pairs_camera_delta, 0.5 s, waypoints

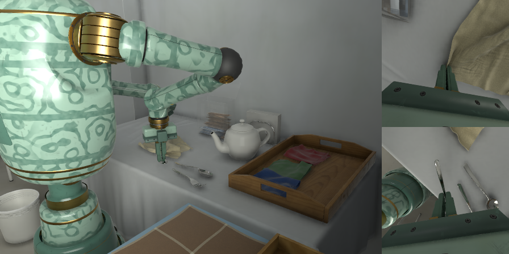R -105 109 1084, 3 94 34, 95 -13 29, 5. L -109 23 1457, 30 85 43, -63 52 -58, 2. Base. Camera 495, -5 -95 -31

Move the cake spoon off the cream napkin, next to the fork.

R: position x=+9 y=+11 z=-16 rotation rx=-0.9 ry=-17.0 rz=-5.6 grip=-1 | L: grip=+1
